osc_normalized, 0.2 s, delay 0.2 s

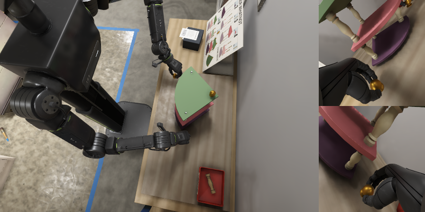R 511 -170 77, 0 0 -100, 91 43 0, 19, tips 13 22 104, 20 54 105, 6 53 105, -8 34 48, -18 34 44. L 427 193 77, 0 0 -100, -94 35 0, 20, tips 13 -20 104, 20 -53 105, 5 -53 105, -8 -34 49, -18 -34 44. Base. Camera 491 -308 941, -14 32 -94, 98 17 -8

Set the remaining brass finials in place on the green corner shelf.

[-0.075, -0.020, 0.334, -0.001, 0.004, 0.487, 0.88, 0.000, 0.000, 0.000, 0.000, 0.000, 0.000, 0.000, 0.000, 0.000, 0.000, 0.000, 0.000, 0.000, 0.000, 0.000, 0.049, -0.004, 0.333, 0.000, -0.003, 0.112, 0.87, 0.003, -0.006, -0.003, 0.000, 0.000, 0.000, 0.001, 0.008, -0.003, -0.006, -0.004, -0.005, 0.000, 0.000, 0.000, 0.000, 0.000, 0.000]
